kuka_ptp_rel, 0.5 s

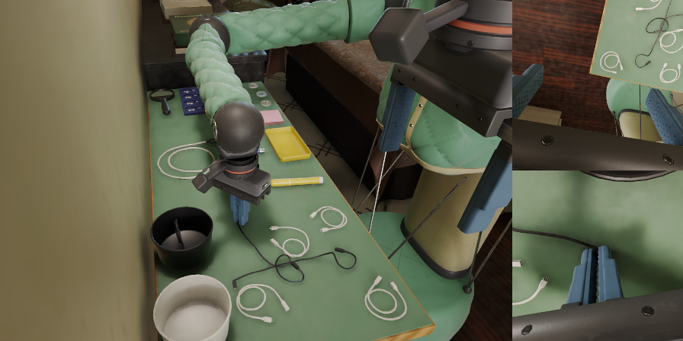R joints 84 13 -90 104 84 -89 49, 640 177 13, 0 0 -100, 67 -75 0, 5. L joints 91 81 -60 123 108 -116 46, 529 479 323, 0 0 -100, 0 -100 0, 110. Torso joints 451. Camera 751 686 514, -22 -78 -59, -97 26 1

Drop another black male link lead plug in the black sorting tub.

R: PTP_REL {A1 1.21, A2 -0.84, A3 0.99, A4 -0.18, A5 1.29, A6 -1.52, A7 0.06}
R: GRIP(0.0)
